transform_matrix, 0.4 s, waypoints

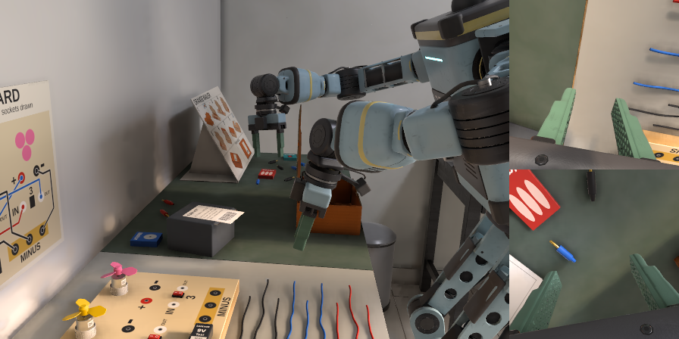R 557 -259 883, -10 14 -99, -89 43 15, 74. L 439 321 853, 26 -1 -97, 1 100 -1, 40. Base. Camera 424 1204 1232, 12 -96 -26, -99 -12 1
right matrix: -0.447 -0.889 -0.098 0.557 -0.891 0.433 0.136 -0.259 -0.078 0.148 -0.986 0.883; gripper: 0.074
left matrix: -0.965 0.007 0.262 0.439 0.005 1.000 -0.008 0.321 -0.262 -0.006 -0.965 0.853; gripper: 0.040
base: 0.000 0.000 0.000

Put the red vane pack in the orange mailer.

right matrix: -0.042 -0.999 -0.005 0.570 -0.999 0.042 -0.004 -0.359 0.004 0.004 -1.000 0.866
